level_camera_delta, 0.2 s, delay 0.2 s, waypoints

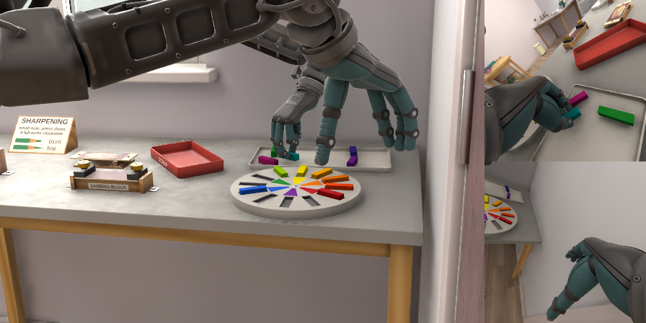R 137 212 727, 0 100 -1, 85 0 53, 96, tips 15 -12 123, 21 106 124, 4 106 125, -13 107 122. L 90 392 1344, 0 100 1, 73 0 68, 11, tips 15 -34 125, 24 -60 126, 6 -59 126, -10 -40 62. Base. Camera 428, -1 30 96, 100 4 0

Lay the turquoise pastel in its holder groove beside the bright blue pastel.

R500499499 L474478445499480500489t500492497i499504499m500505498r500499498 B500500500
